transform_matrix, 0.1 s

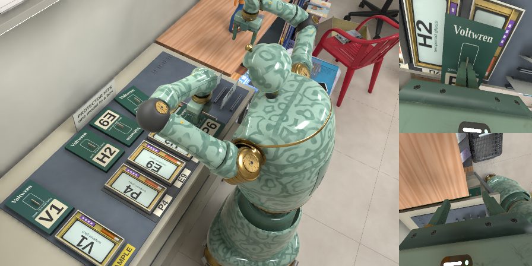R 421 -397 973, 0 0 -100, -100 -2 0, 75. L 383 60 896, 0 1 -100, 2 -100 -1, 1. Base. Camera 37 846 1898, 24 -58 -78, -86 -50 11
right matrix: 0.020 -1.000 0.004 0.421 -1.000 -0.020 -0.003 -0.397 0.003 -0.004 -1.000 0.973; gripper: 0.075
left matrix: 1.000 0.017 0.004 0.383 0.017 -1.000 0.012 0.060 0.005 -0.011 -1.000 0.896; gripper: 0.001
base: 0.000 0.000 0.000

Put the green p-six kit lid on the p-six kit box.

right matrix: 0.020 -1.000 0.004 0.421 -1.000 -0.020 -0.002 -0.397 0.002 -0.004 -1.000 0.973
left matrix: 1.000 0.016 0.002 0.382 0.016 -1.000 0.005 0.057 0.002 -0.005 -1.000 0.895; gripper: 0.000
